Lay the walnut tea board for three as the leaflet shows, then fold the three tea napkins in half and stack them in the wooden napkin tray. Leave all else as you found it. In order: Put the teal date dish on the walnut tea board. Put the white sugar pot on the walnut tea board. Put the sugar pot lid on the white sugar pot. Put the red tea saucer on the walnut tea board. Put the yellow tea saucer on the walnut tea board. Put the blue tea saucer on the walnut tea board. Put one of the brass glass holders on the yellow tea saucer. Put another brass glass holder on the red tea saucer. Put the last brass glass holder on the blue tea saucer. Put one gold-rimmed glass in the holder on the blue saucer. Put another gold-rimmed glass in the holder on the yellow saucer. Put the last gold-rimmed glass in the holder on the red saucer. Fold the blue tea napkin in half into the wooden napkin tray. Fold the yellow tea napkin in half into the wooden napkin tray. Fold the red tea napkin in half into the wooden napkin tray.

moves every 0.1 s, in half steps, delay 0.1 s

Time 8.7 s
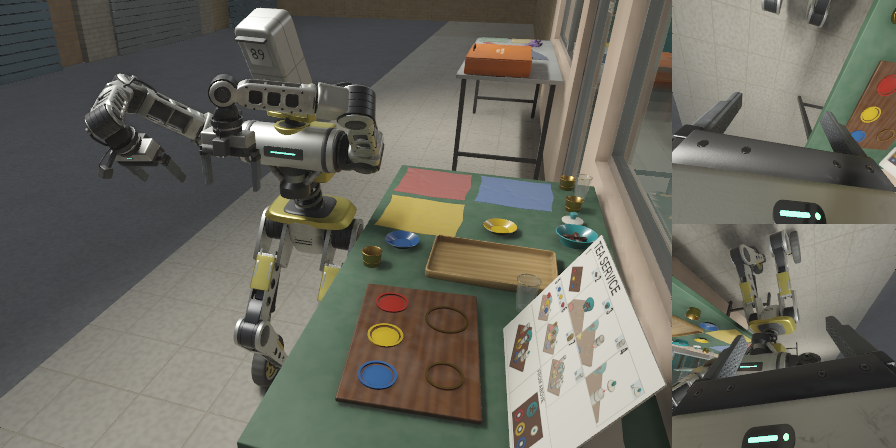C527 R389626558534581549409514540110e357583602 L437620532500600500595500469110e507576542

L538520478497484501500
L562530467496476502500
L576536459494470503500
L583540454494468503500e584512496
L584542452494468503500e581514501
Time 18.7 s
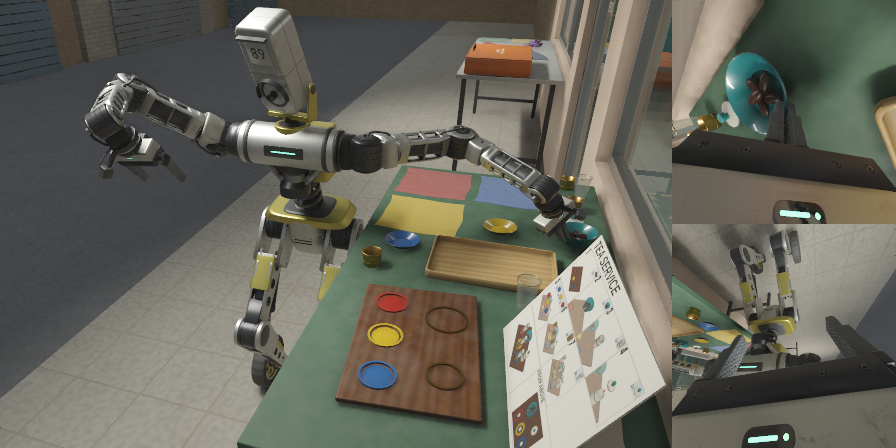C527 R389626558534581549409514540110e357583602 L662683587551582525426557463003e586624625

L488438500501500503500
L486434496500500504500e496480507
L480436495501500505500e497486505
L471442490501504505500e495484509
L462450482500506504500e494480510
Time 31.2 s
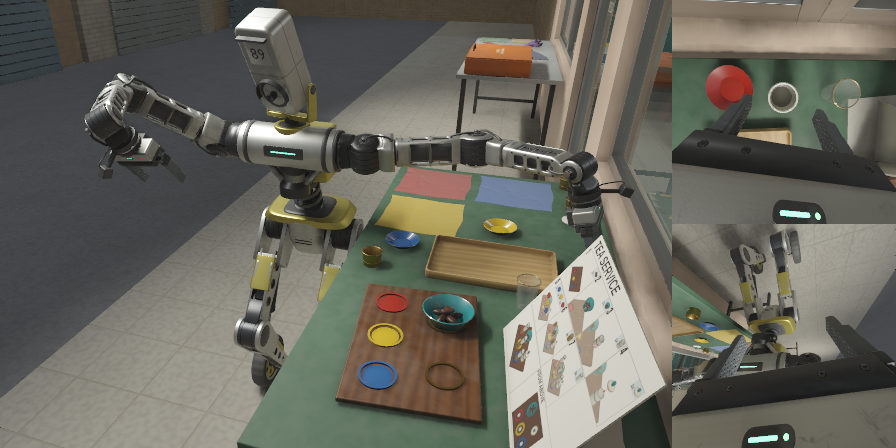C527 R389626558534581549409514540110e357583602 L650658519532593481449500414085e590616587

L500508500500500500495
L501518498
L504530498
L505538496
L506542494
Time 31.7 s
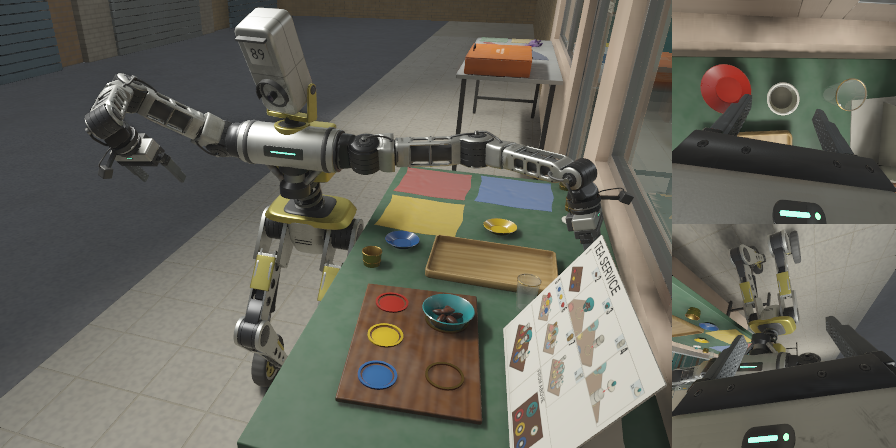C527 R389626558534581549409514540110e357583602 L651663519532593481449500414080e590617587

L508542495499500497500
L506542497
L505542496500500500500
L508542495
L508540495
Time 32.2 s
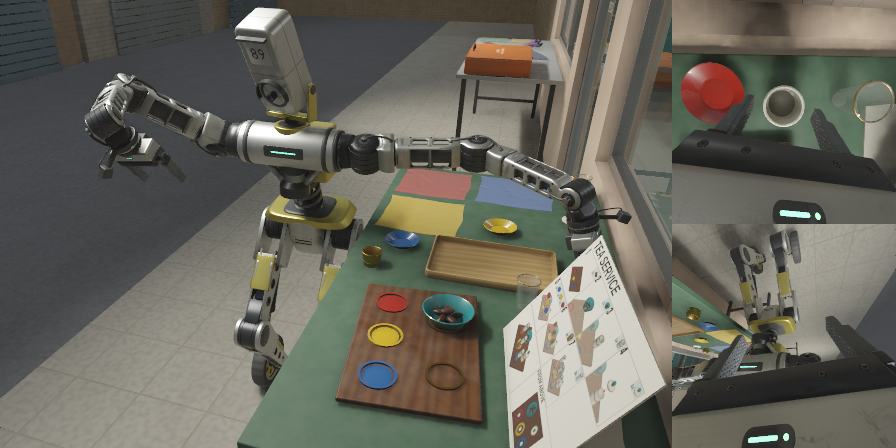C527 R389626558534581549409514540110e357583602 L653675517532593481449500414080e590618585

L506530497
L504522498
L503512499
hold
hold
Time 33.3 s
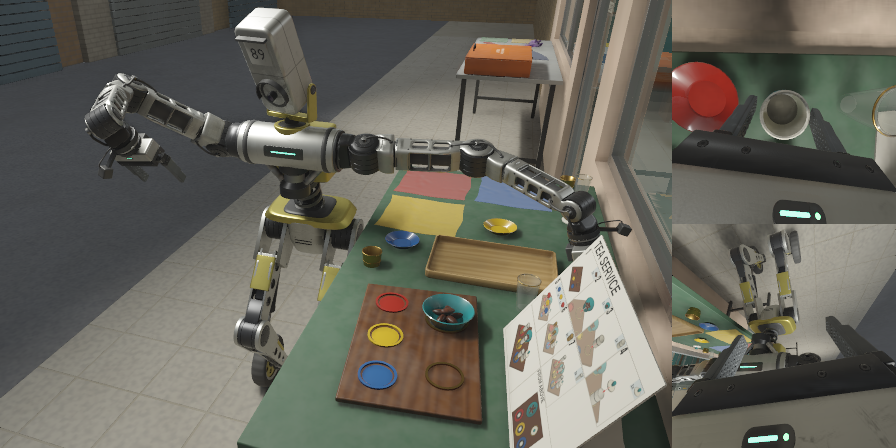C527 R389626558534581549409514540110e357583602 L654681517532593481449500414072e589620581

hold
L500500500500500500496
hold
L500500500500500500496
hold
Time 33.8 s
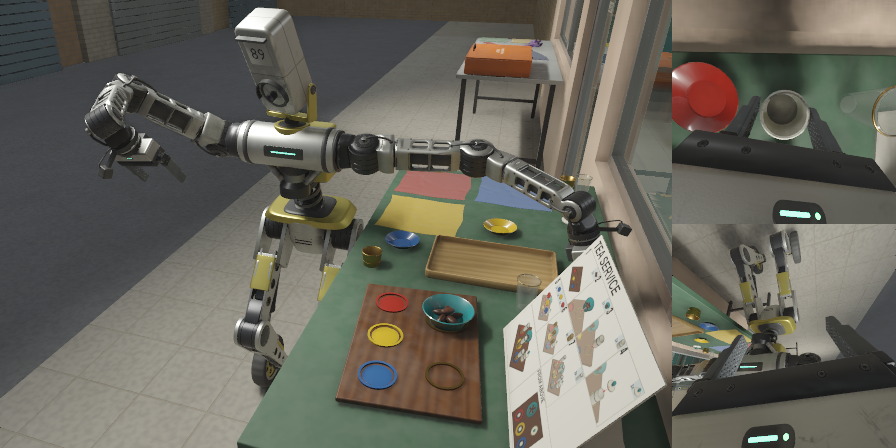C527 R389626558534581549409514540110e357583602 L654681517532593481449500414060e589620581

L500500500500500500496
hold
L500500500500500500496
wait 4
L500484500
L497466501
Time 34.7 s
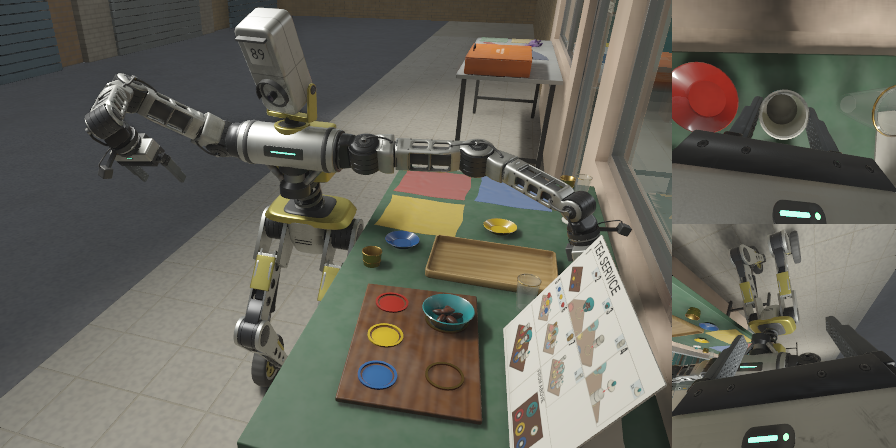C527 R389626558534581549409514540110e357583602 L654681517532593481449500414058e589620581

L496444502
L492430505e504496516
L480428507
L464434509
L451446515500504500500
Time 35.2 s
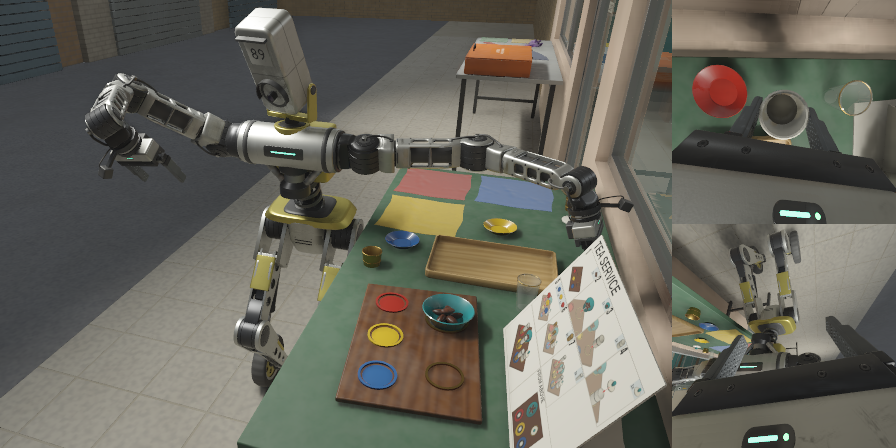C527 R389626558534581549409514540110e357583602 L650664518533593481449500414058e590618586

L441458517500506500500
L434466517500506500500
L430472517502506501500e498492550
L426476515501506503500
L425480509501508503500
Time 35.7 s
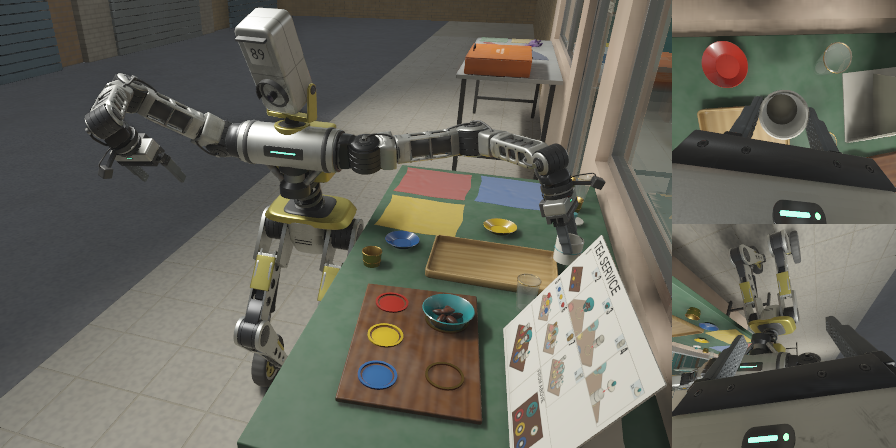C527 R389626558534581549409514540110e357583602 L633654523532592479445501417058e591614600

L425484502499510502500
L424488495500512500500
L424492487502514501500
L423496480501516503500
L425498474499516502500e503508488
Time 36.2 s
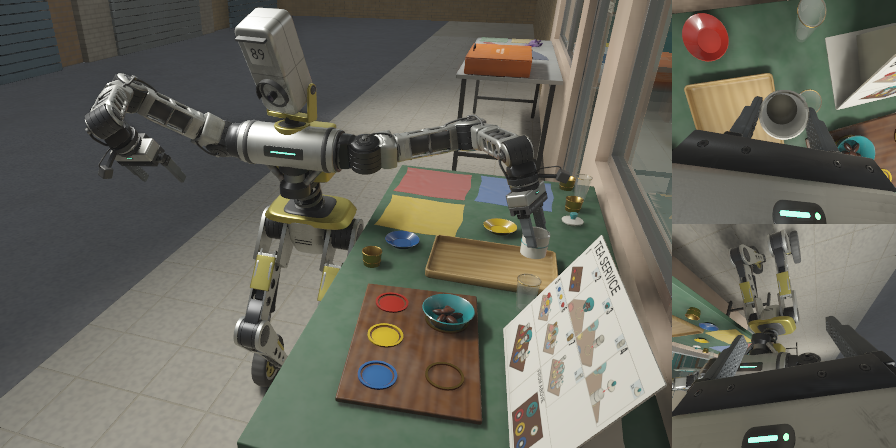C527 R389626558534581549409514539110e357583602 L613650522529593476436501423058e590611606

L426500472500516500500e503512479
L426500472500516500500
L426500472500516500500
L427498471499516502500
L428500472499516502500
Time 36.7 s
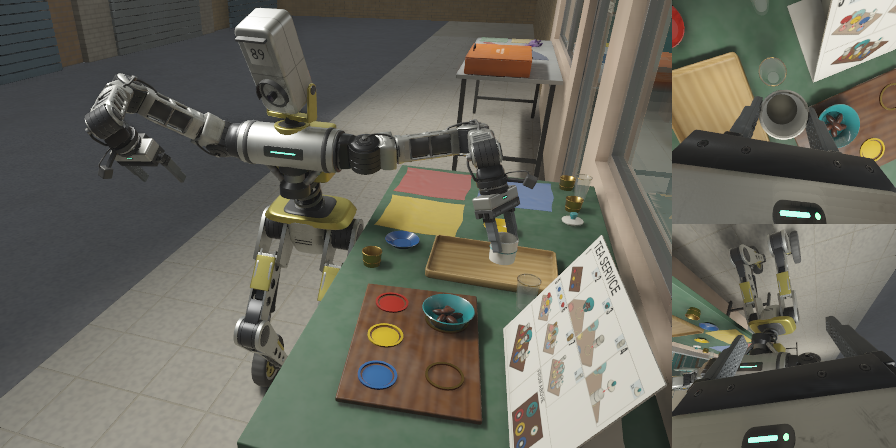C527 R389626558534581549409514540110e357583602 L592650514525592472425500434058e591613600

L429502470500518500500
L431502464500518500500
L436506455500516500500
L441508451500516500500
L446510445500516500500
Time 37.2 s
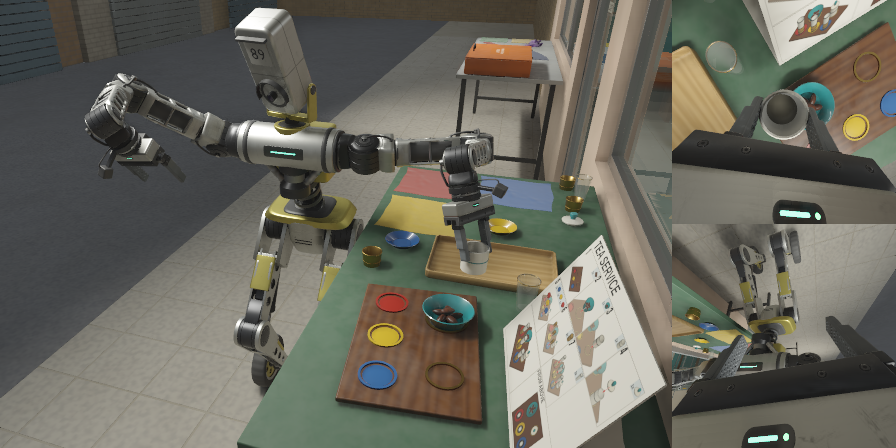C527 R389626558534581549409514540110e357583602 L573651504520593468415500447058e590616588

L452512439500516500500
L457516435500516500500
L463516434499514502500
L463516434499514502500
L463514434498514499500
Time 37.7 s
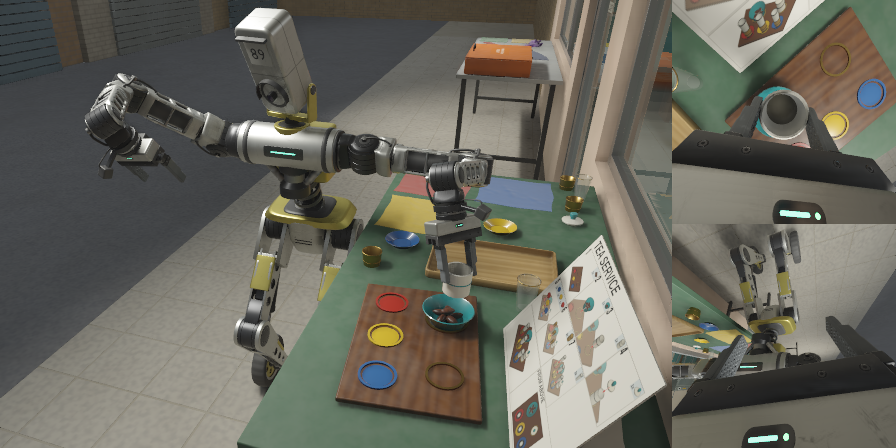C527 R389626558534581549409514539110e357583602 L561655487515593466409500460058e585623569

L463514434498516499500
L463514434498516499500e464514444
L463516434498514499500
L463514436500514500500
L472514449500512500500
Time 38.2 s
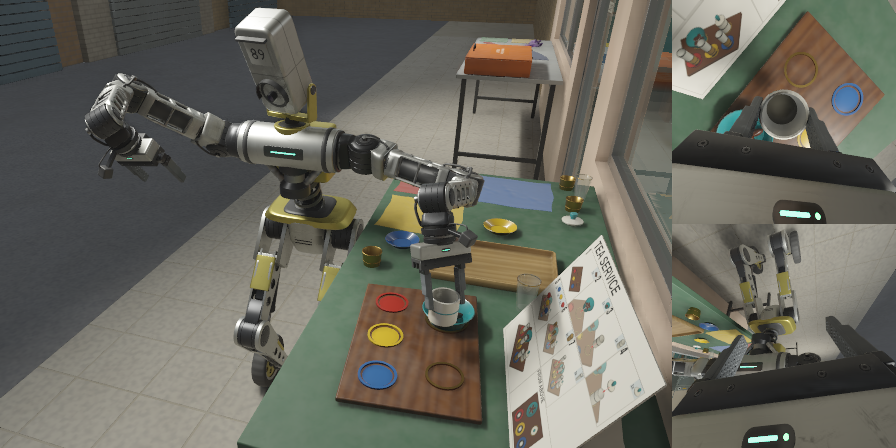C527 R389626558534581549409514540110e357583602 L551660468510593464404500473058e575629552

L479508464497508501500
L490502482
L496500495500502500500
L500500500
hold
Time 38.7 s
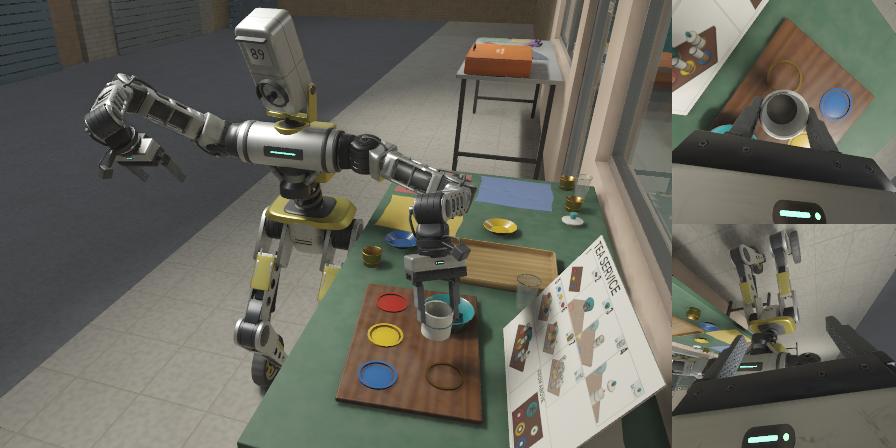C527 R389626558534581549409514540110e357583602 L547661461508593463402500479058e569631546

hold
L502502492
L506506482
L506508474
L509510466
L508512463
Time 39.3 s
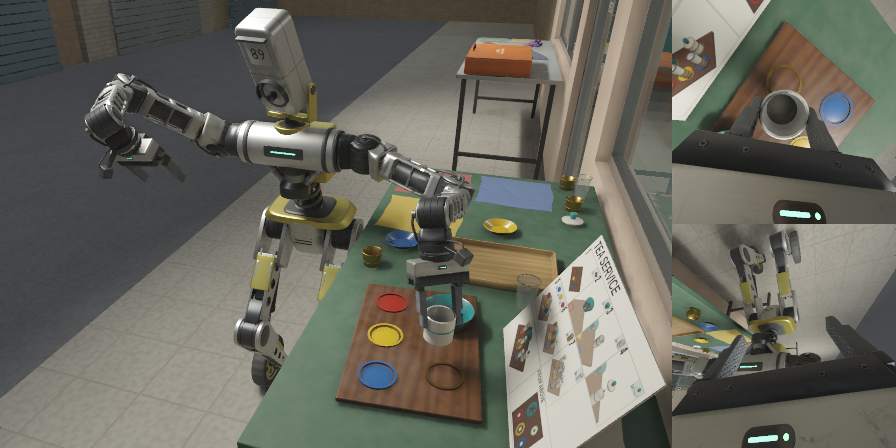C527 R389626558534581549409514540110e357583602 L548663458508593463402500479058e567631544

L508514463
L509518466
L507526472
L504532481
L502536489
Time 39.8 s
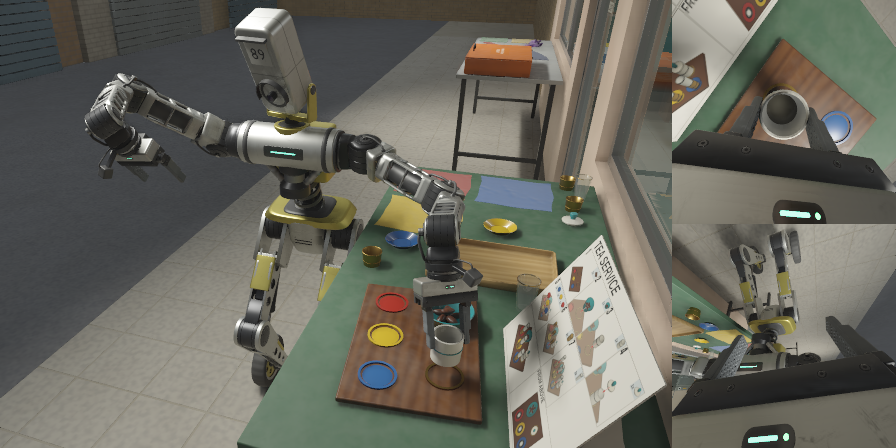C527 R389626558534581549409514540110e357583602 L550668448508593463402500479058e560632538

L502532497
L500522500
L499510502
L500502500
hold
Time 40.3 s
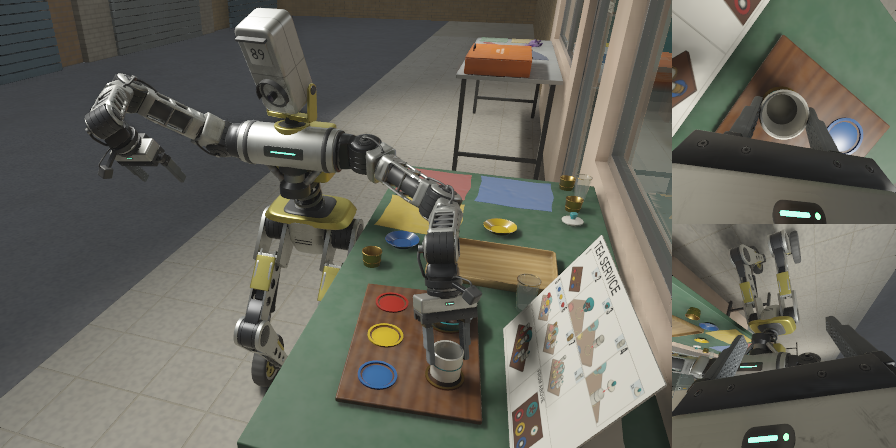C527 R389626558534581549409514540110e357583602 L550675447508593463402500479058e559634538

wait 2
L500500500
L500502500
L500504500
L499504502
L499504502
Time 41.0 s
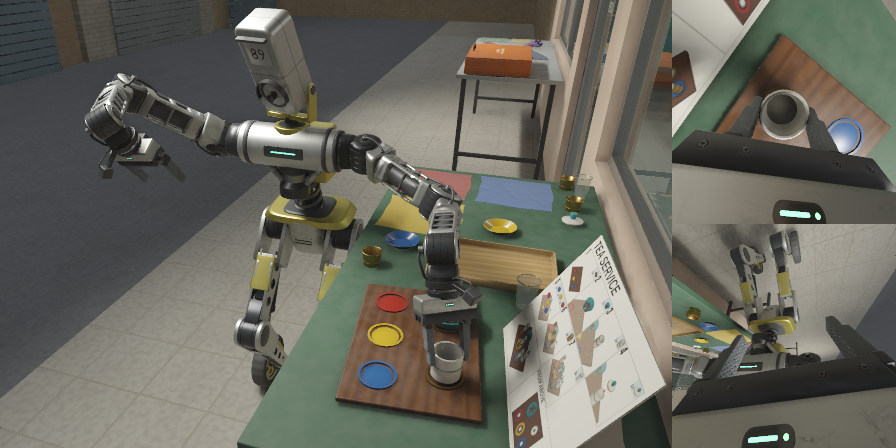C527 R389626558534581549409514540110e357583602 L550675447508593463402500479058e559634538

L502504501
hold
L500504500
L500504500
L500504500
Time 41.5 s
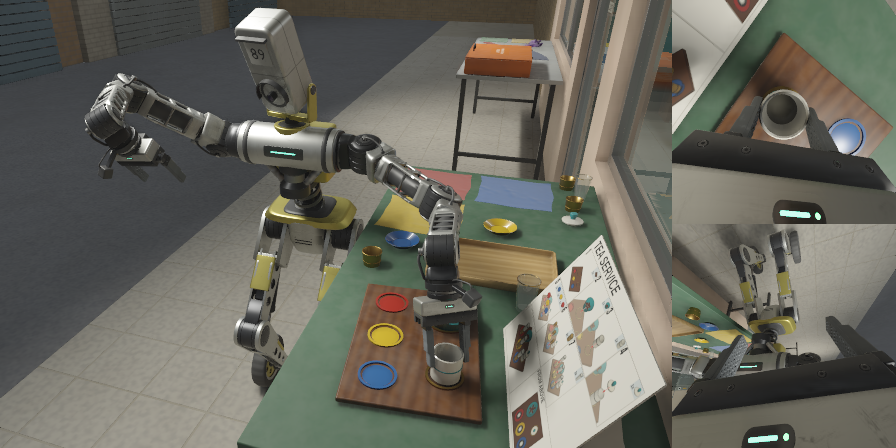C527 R389626558534581549409514540110e357583602 L550677447508593463402500479058e559635538

L500504500
hold
L500502500
L500504500
L500504500
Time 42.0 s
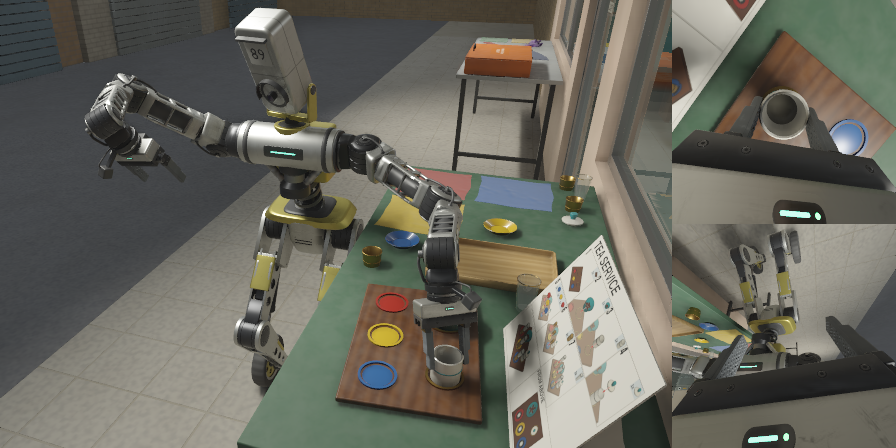C527 R389626558534581549409514540110e357583602 L550678447508593463402500479058e559635538

L500506500
L500500500
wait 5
L500500500500500500522
hold
hold
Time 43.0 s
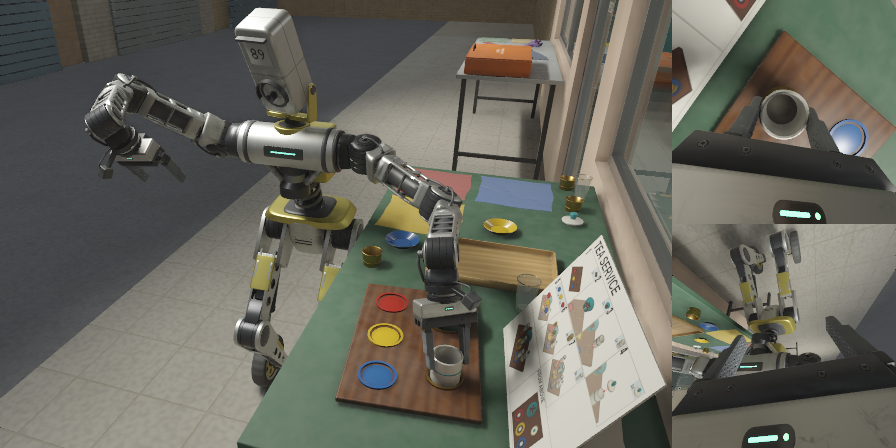C527 R389626558534581549409514540110e357583602 L550678447508593463402500479073e559635538

hold
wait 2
L499480506
L499458513
L502436529
L507426544500498500496
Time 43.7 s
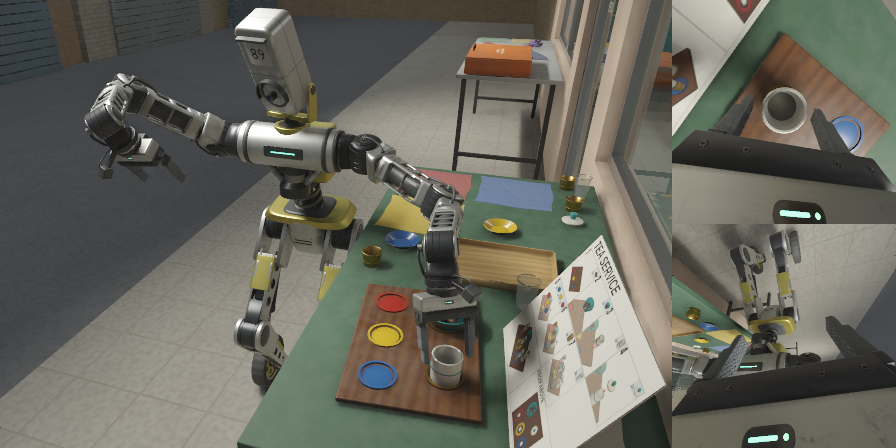C527 R389626558534581549409514540110e357583602 L550673449508593463402500479080e560634539

L523436560500490500500
L535452574500484500496
L542468583498480499496
L544476586498478499496
L547480586498478499496
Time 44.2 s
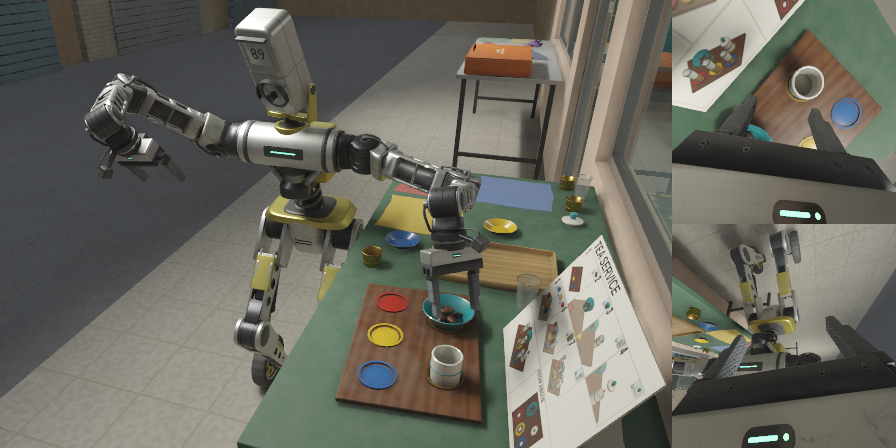C527 R389626558534581549409514540110e357583602 L557658466513592463405500468072e574629551

L549484587500480500496
L550486588500480500496
L551486586498480499496
L555488584498480499496
L558492583500480500496
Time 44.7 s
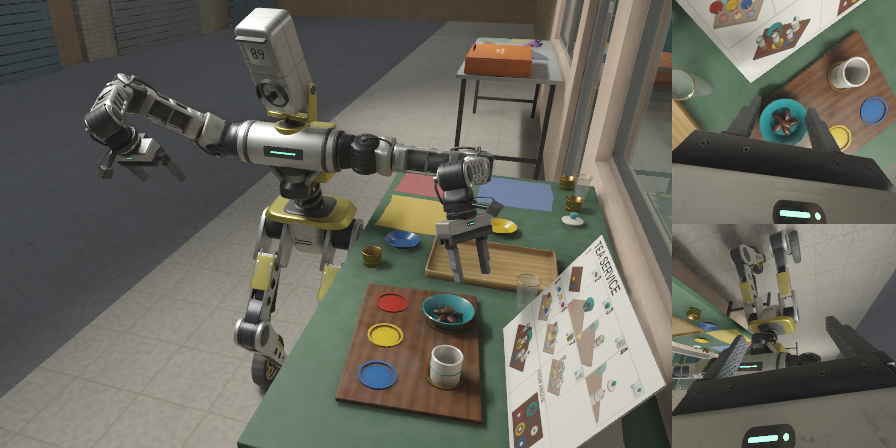C527 R389626558534581549409514540110e357583602 L570653490521591464413500450062e587621573

L559494581500478500496e515472588
L563494579498478499496
L566496576499478497496
L569500576499478497496
L571502572498476496496
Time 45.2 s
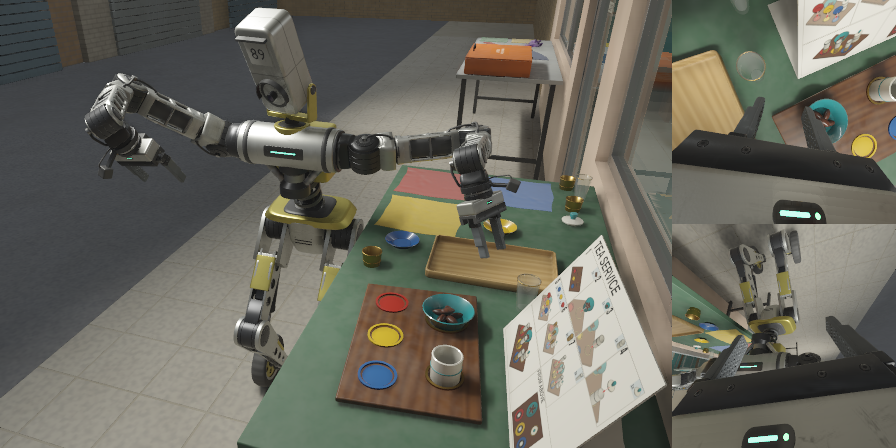C527 R389626558534581549409514540110e357583602 L587651512529590468425501434052e591613598

L572502571498476496496
L573504569499478497497e487494565
L573504569499478497500e486500559
L575504570499478497500e484498555
L575504570498478496500e482498554
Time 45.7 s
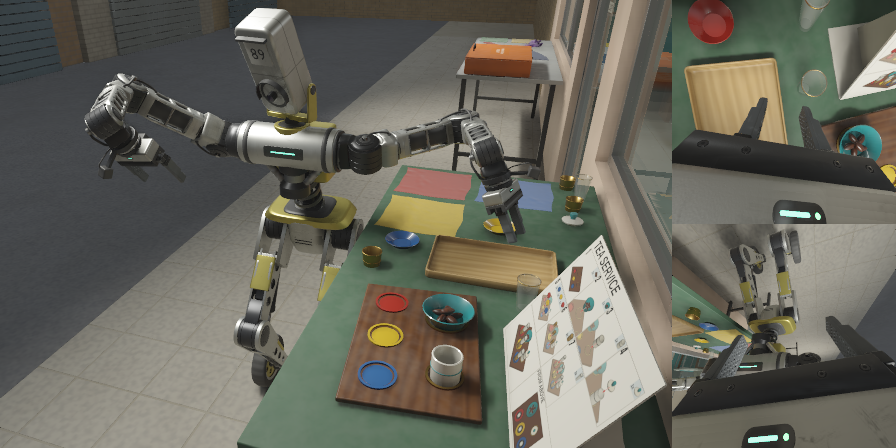C527 R389626558534581549409514540110e357583602 L607652531538588473441501419045e587610618

L575504570498478496500e482498545
L575504570499478497500e484500539
L573506569499478497500e485502533
L573506569498476496500e486506531
L571504572499476495500
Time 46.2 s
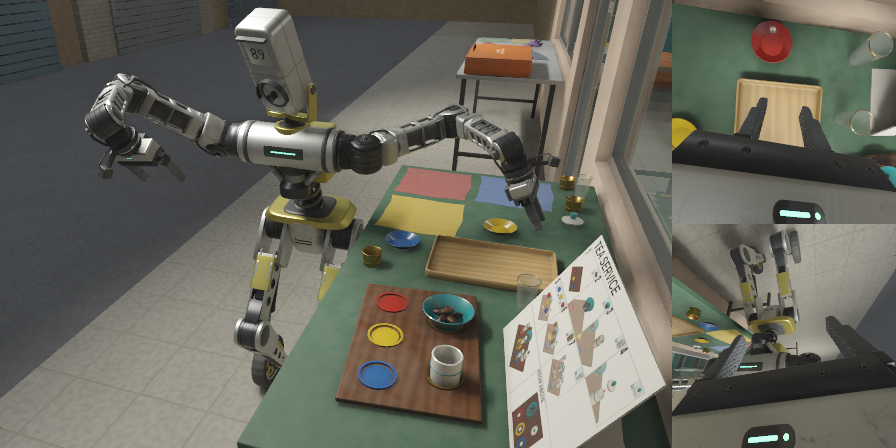C527 R389626558534581549409514540110e357583602 L628653551545587480459501409045e583610630

L570506574499478495500
L567508575498478496500
L565508575499478497500
L563508579499480497500e493514517
L560510580499482497500
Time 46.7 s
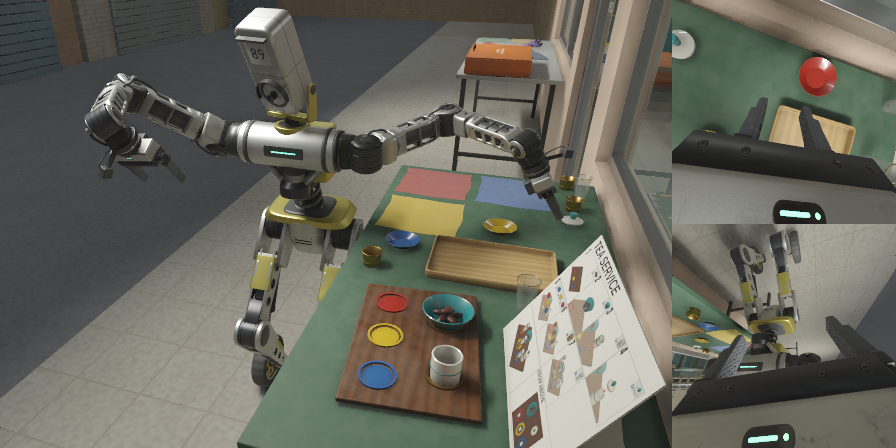C527 R389626558534581549409514540110e357583602 L647655571552585490480500402045e579611637

L558512583500484496500
L556510582500484496500e496542514
L552512584499484497500e501576510
Re500500500 L550516585501484498500e501572503
L549516587502484497500e500546500
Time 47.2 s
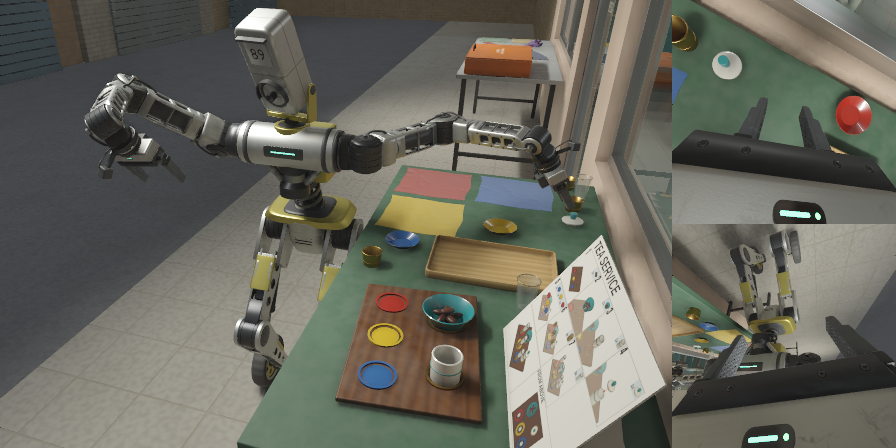C527 R389626558534581549409514540110e357583602 L663659594555584497496500400045e578621641

L550514585500484496500
L551514586499484497500
L549514582501484498500
L539510567502486497500
L528506547502490497500
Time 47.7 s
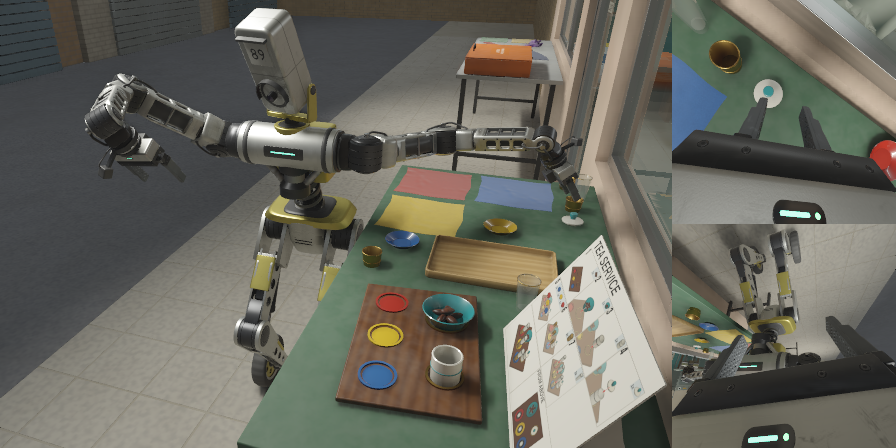C527 R389626558534581549409514540110e357583602 L677663618556583506511500401045e579627640

L514502524
hold
hold
L500500500
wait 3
L503506499498500499497
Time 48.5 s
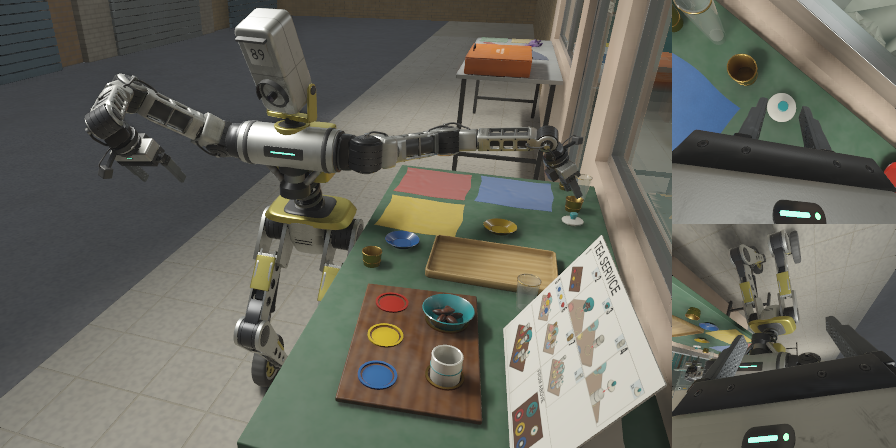C527 R389626558534581549409514540110e357583602 L680664624557582509516501401045e580627638

L504516498
L506526497
L508532498
L508536498
L508534498
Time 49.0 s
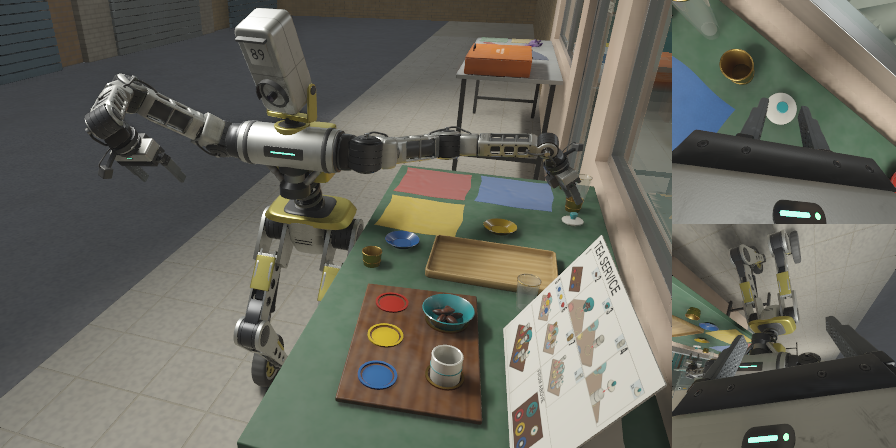C527 R389626558534581549409514540110e357583602 L682670624557582509516500401042e580629637

L507536500499502502500
L509534501
L509536501500500500500
L507534500
L504528500
